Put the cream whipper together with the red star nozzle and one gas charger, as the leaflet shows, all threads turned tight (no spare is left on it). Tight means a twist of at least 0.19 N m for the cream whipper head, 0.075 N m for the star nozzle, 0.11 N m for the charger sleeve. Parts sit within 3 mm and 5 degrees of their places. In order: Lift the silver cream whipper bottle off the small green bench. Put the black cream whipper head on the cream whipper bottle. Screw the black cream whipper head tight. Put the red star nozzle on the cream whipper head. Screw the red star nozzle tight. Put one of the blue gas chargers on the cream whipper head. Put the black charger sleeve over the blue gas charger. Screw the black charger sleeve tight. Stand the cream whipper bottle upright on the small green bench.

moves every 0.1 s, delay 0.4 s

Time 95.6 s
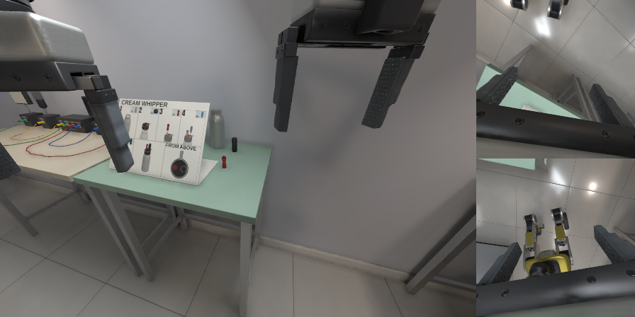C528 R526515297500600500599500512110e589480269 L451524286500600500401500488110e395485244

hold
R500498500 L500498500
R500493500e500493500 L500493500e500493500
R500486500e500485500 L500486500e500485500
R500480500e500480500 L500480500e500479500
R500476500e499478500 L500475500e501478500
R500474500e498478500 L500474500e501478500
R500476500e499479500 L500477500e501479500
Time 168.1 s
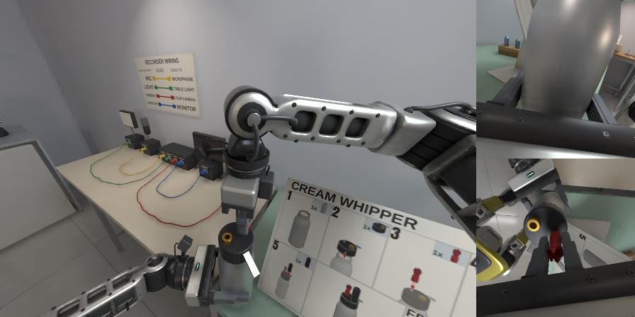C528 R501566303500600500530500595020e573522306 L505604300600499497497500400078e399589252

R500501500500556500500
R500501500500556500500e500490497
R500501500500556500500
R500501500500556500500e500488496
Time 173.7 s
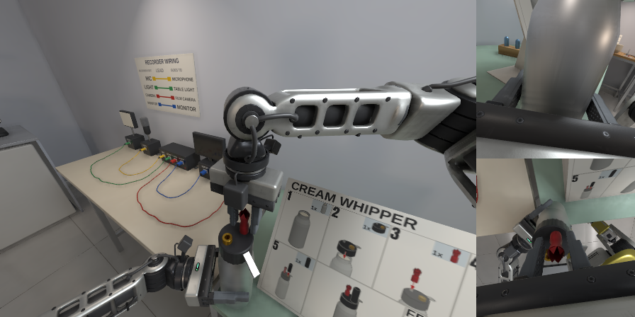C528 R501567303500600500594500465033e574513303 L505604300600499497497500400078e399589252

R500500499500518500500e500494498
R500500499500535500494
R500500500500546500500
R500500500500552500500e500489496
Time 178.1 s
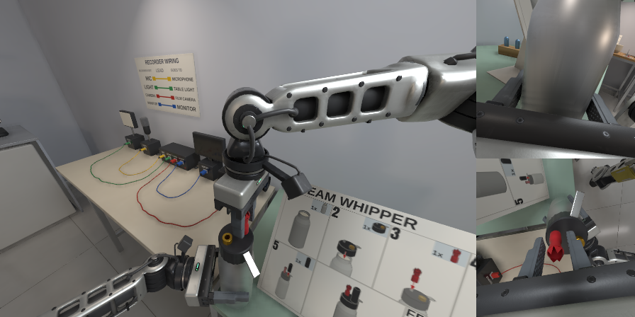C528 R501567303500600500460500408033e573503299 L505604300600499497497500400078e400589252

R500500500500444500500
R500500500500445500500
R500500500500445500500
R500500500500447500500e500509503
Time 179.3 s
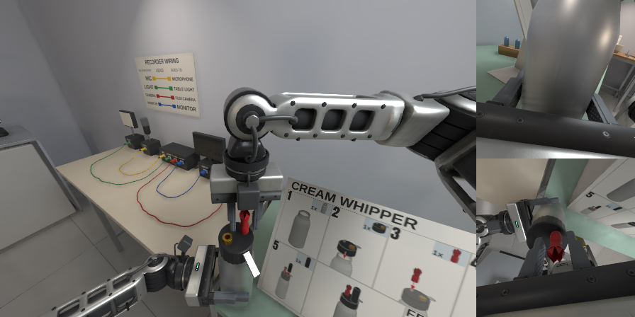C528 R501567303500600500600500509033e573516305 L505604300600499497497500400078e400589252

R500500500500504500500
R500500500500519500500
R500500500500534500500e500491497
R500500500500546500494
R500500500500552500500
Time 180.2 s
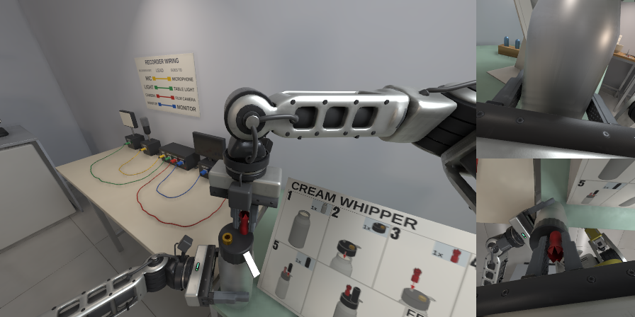C528 R501567303500600500594500465020e574514304 L505604300600499497497500400078e399589252

R500500500500555500500
R499500500500555500500
R500500500500556500500e498486494
R500500500500556500500
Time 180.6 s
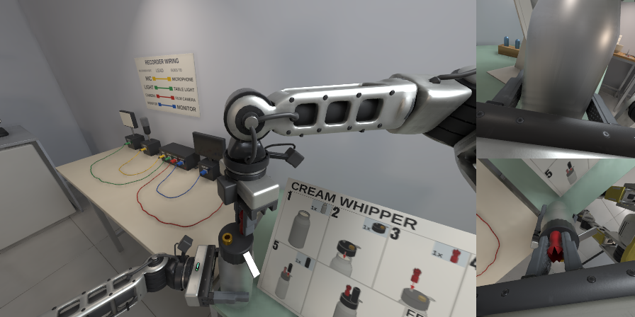C528 R501567303500600500539500408020e574509302 L505605300600499497497500400078e400589252

R500500500500555500500
R500500500500555500500e496485492
R500500500500555500500
R499500500500555500500
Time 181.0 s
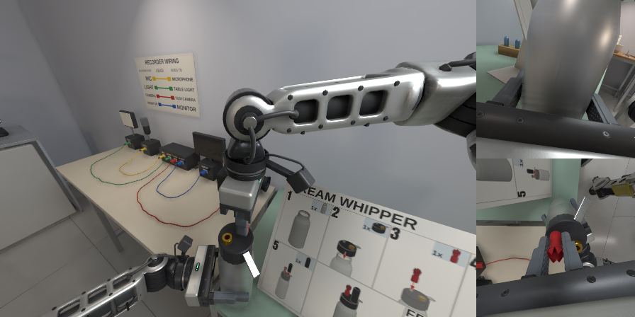C528 R501567303500600500460500408020e573504300 L505605300600499497497500400078e400589252

R500500500500555500500
R500500500500555500500e495484490
R500500500500556500500
R500500500500556500500
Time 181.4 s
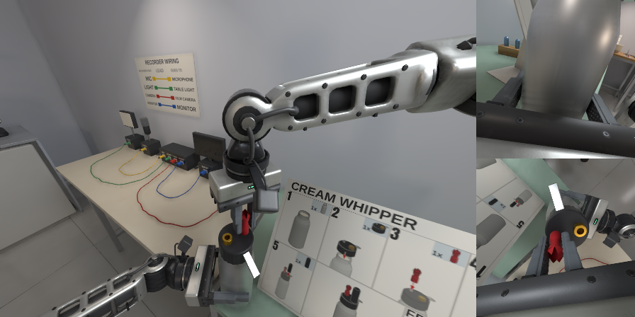C528 R501567303500600500406500466020e572498297 L505605300600499497497500400078e400589252

R500500500500555500500
R500500500500553500500e491483487
R500500501500546500500
R500500500500536500513
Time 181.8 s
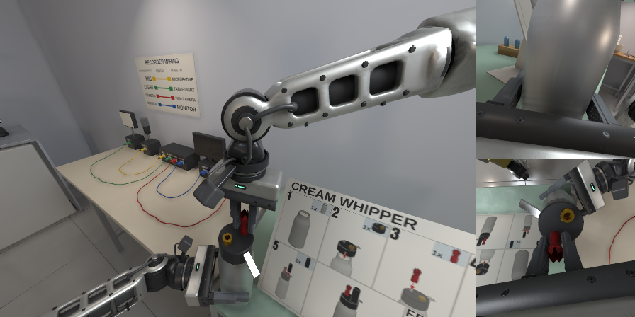C528 R501567303500600500411500545020e570492293 L505605300600499497497500400078e400589252

R500500500500520500500
R500500500500503500500
R500500501500482500500
R500500500500465500500
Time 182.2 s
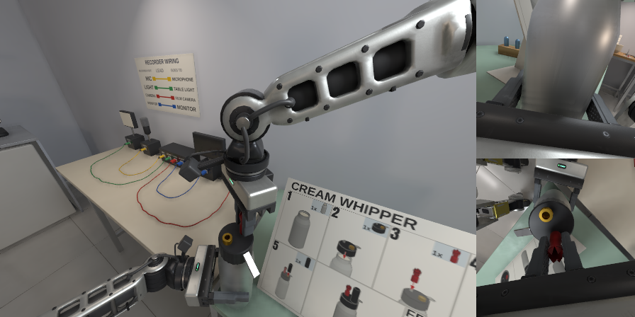C528 R501567303500600500466500594020e567485288 L505605300600499497497500400078e400589252

R500500500500454500500
R500500500500448500500
R500500500500445500500
R500500500500445500500
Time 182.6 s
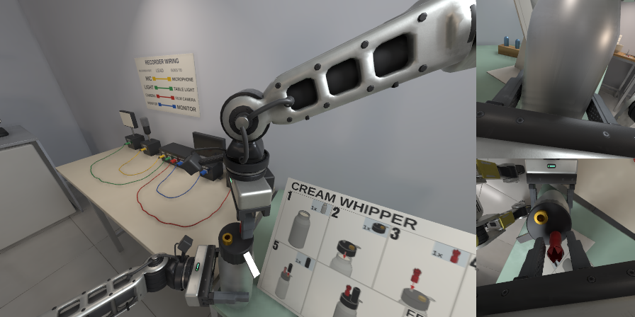C528 R501567303500600500473500596033e566485287 L505605300600499497497500400078e400589252

R500500500500445500500e505513508
R500500500500445500500
R500500500500445500500
R500501500500445501500
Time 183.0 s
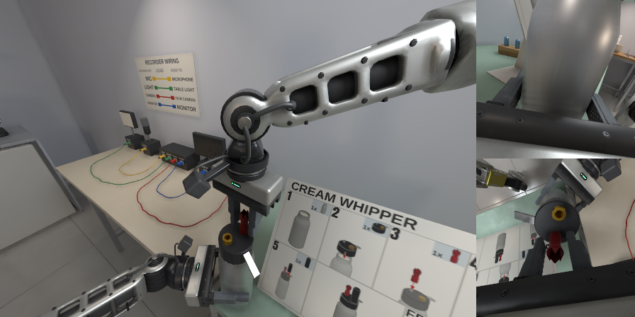C528 R501567303500600500415500553033e570492293 L505605300600499497497500400078e400589252

R500500500500445501500
R500500500500445500500e502511506
R500500500500445500500
R500500500500444500500
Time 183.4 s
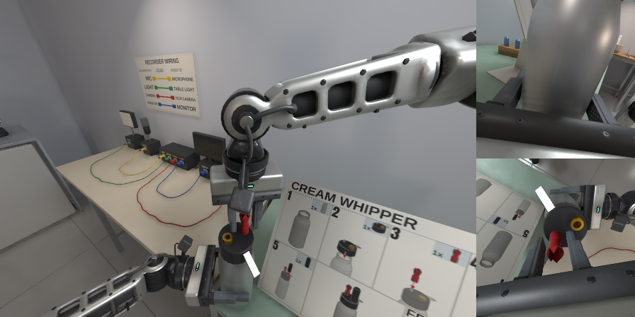C528 R501567303500600500403500475033e572498296 L505604300600499497497500400078e400589252

R500500500500444500500
R500500500500445500500e501511505
R500500500500445500500
R500500500500445500500
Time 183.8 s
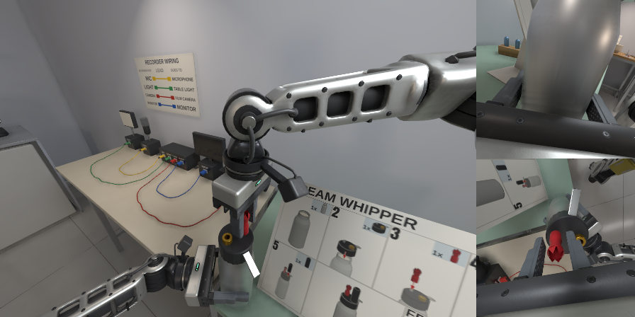C528 R501567303500600500451500413033e573503299 L505604300600499497497500400078e400589252

R500501500500445500500
R500501500500445500500e500510504
R500500500500445500500
R500500500500446500500
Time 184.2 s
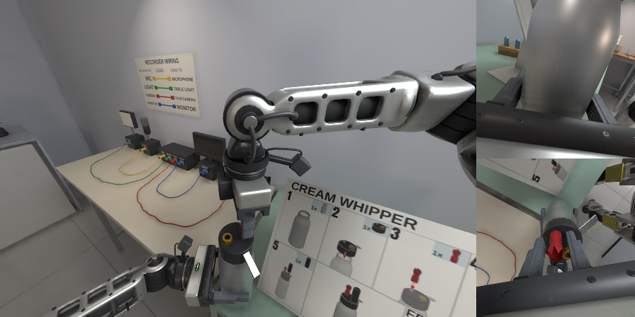C528 R501567303500600500530500405033e573509302 L505604300600499497497500400078e400589252

R500500500500454500500
R500500500500464500482e500504501
R500500500500480500500
R500500500500497500500
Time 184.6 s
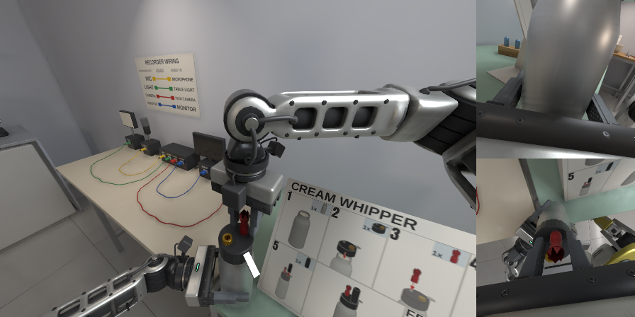C528 R501567303500600500590500456033e573514304 L505605300600499497497500400078e400589252

R500500500500518500500
R500500500500535500494
R500500500500546500500
R500500500500552500500e500489496
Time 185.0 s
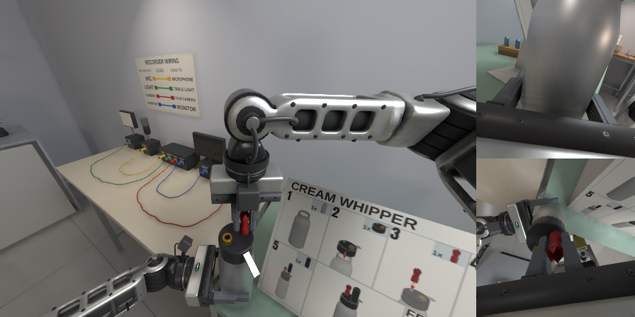C528 R501567303500600500600500507020e574516304 L505604300600499497497500400078e400589252

R500500500500555500500
R500500500500555500500
R500500500500555500500e499488496
R500500500500555500500
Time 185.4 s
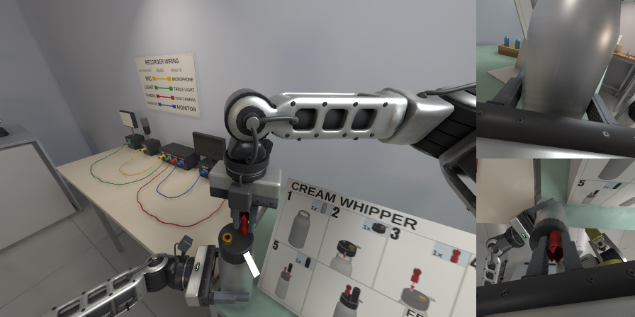C528 R501567303500600500594500465020e574515304 L505604300600499497497500400078e400589252

R500500500500555500500
R500500500500555500500e499487494
R500500500500556500500
R499500500500556500500
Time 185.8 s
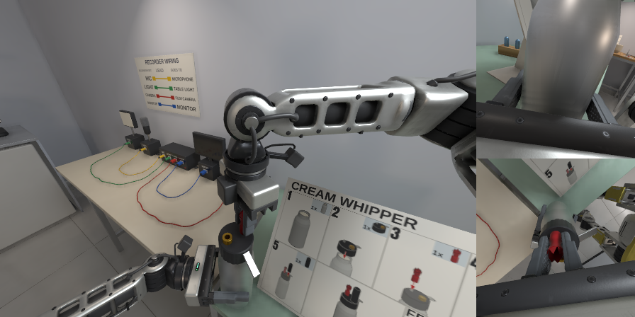C528 R501567303500600500539500408020e574510302 L505604300600499497497500400078e400589252

R500500500500555500500e497486493
R500500500500555500500
R500500500500555500500
R500500500500555500500
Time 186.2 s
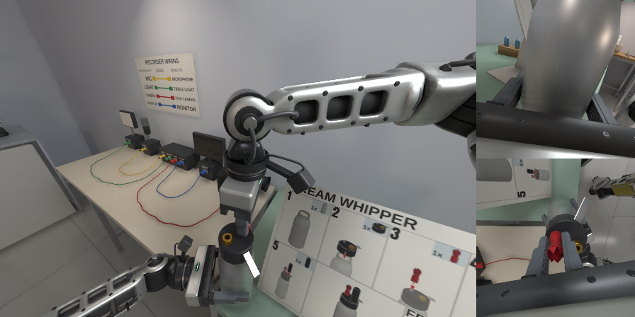C528 R501567303500600500460500408020e573504300 L505604300600499497497500400078e400589252

R500500500500555500500e495484491
R499500500500555500500
R500500500500556500500
R500500500500556500500
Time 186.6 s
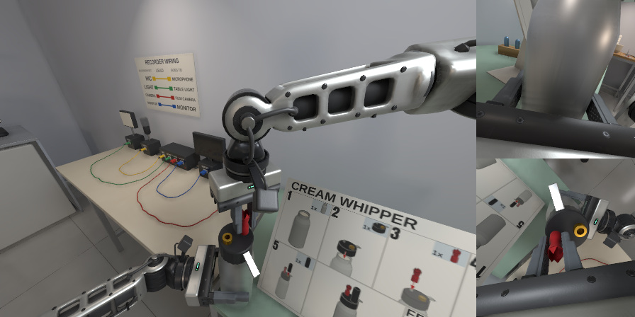C528 R501567303500600500406500466020e572499297 L505604300600499497497500400078e400589252

R500500500500555500500
R500500500500554500500e491482487
R500500500500547500500
R499500500500537500500
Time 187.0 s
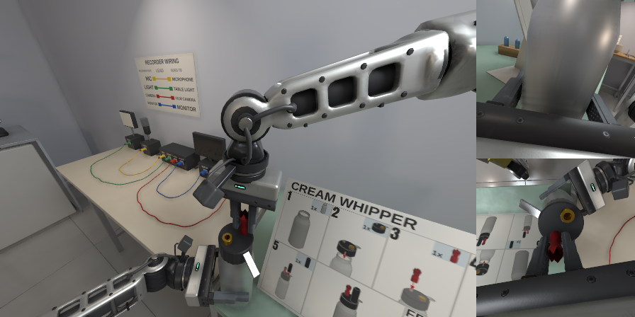C528 R501567303500600500411500545020e570492293 L505605300600499497497500400078e400589252

R500500501500522500500
R500500501
L500500500
hold
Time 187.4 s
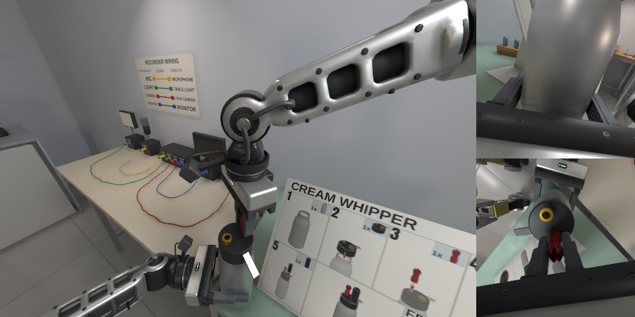C528 R501567303500600500465500594020e567486288 L505605300600499496496500400078e400589252

R500500500500501500514
hold
hold
R500500500500500500500
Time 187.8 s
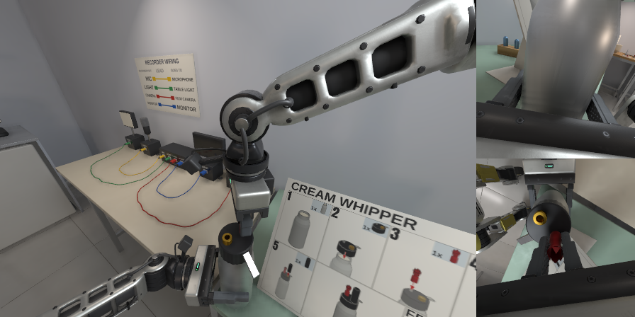C528 R501567303500600500483500599019e566484287 L505605300600499497497500400078e400589252

R500497500
R500483500
R501468501500498500500
R507460505500491500500
R516461512500483500507
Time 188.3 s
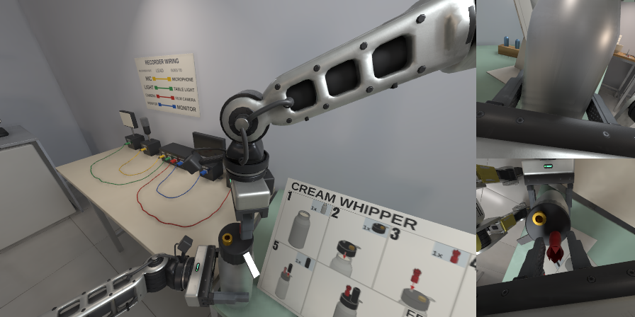C528 R501567303500600500484500599033e566484287 L505605300600499497497500400078e400589252

R530470523500476500500
R543480532500472500500
R551491536500471500500
R553499536500472499500
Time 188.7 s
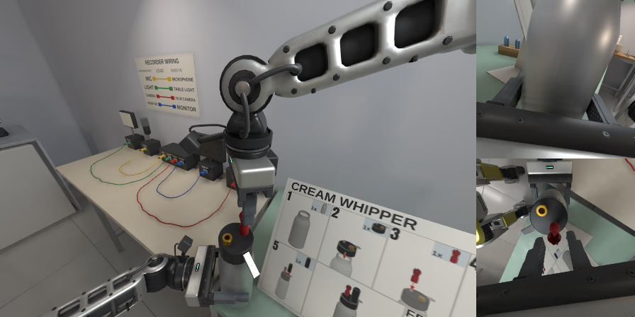C528 R503556304500600500478500598033e570482284 L505605300600499497497500400078e400589252

R554508534500473499500
R554515532500474499500e529524497
R553523530501476500500e527524496
R551528527501477500500
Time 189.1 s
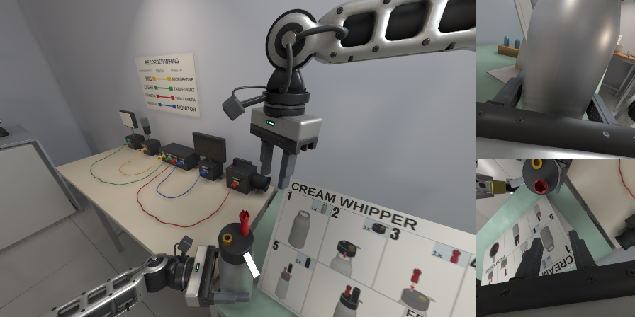C528 R519546315499600500443500582040e584489284 L505605300600499497497500400078e399589252

R549534524501477499500
R547538522500478499500
R544543519500479499500
R542546517501480500500
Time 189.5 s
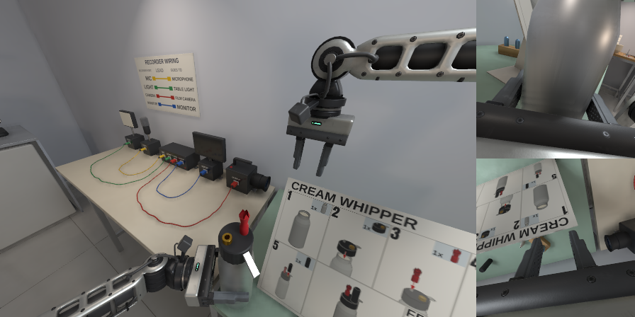C528 R541552329499600500417500556040e597499283 L505604300600499497497500400078e399589252

R539549515501481500500
R536550514501482500500
R532551512500482500500
R526549509500483500500
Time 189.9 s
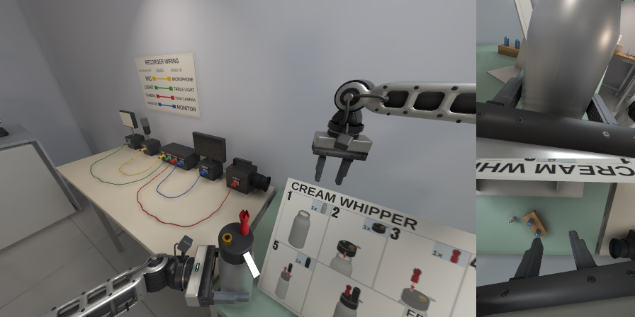C528 R562568339500600499404500526040e606511282 L505604300600499497497500400078e399589252

R517540506501486500500
R508529503501490500500
R503515501501495499500
hold
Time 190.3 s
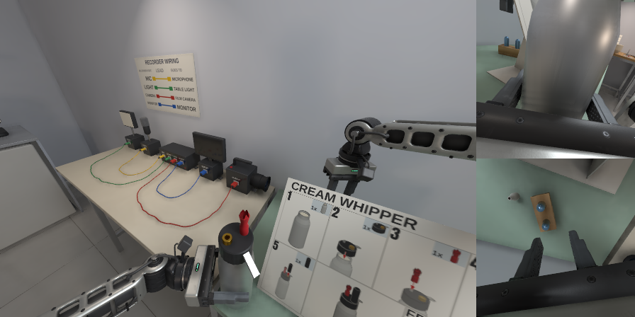C528 R577589345500600499400500499040e610522282 L505604300600499498498500400078e399589252

hold
hold
R500514501
R500527501
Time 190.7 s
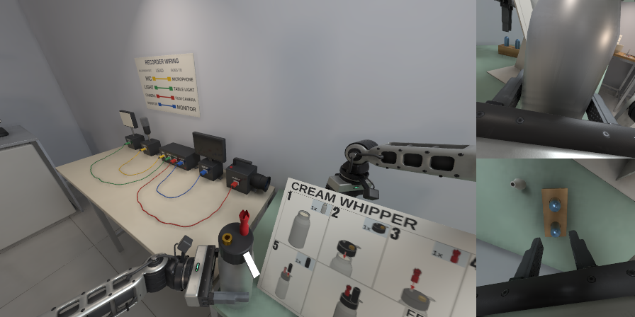C528 R582602346500600500401500484040e610527283 L505604300600499497497500400078e399589252

R500529500
R500522500
R500513500
R500506500500500500460
